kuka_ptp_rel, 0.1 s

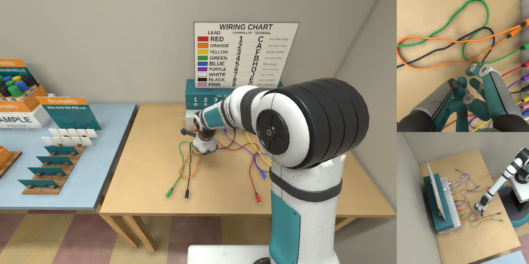R joints -20 18 116 -9 35 103, 550 156 898, 22 -2 -98, 23 -97 7, 23, tips 0 24 108, 21 -7 146, 13 18 146, 5 -10 126, 23 9 79. Torso joints 608. Base. Head 0 45. Camera 23 188 1557, 71 0 -71, 0 -100 0

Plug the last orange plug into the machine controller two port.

PTP_REL {A1 -0.05, A2 0.02, A3 0.28, A4 -0.10, A5 -0.31, A6 0.16}
GRIP(31.1)
